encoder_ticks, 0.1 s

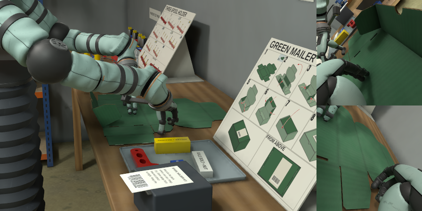R joints 43 44 -58 77 88 -36 -15, 524 -157 1, 9 11 -99, 63 76 14, 29, tips 12 11 90, 14 68 91, 5 36 62. L joints 37 28 -45 85 89 -73 -24, 435 47 13, 1 -2 -100, -11 99 -2, 81, tips 13 8 103, 18 -89 104, 3 -90 105. Torso joints 349. Base. Camera 284 -1376 446, 16 94 -29, 99 -17 0
2534,2549,1390,2929,3046,1640,1881,29,12,11,90,14,68,91,5,36,62,2471,2363,1541,3017,3063,1220,1777,81,13,8,103,18,-89,104,3,-90,105,349,0,0,2048

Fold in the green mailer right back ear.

2538,2536,1386,2922,3033,1642,1893,29,13,11,90,14,68,91,5,36,62,2479,2350,1527,2991,3054,1212,1781,81,13,6,103,18,-89,104,4,-93,106,348,0,0,2048
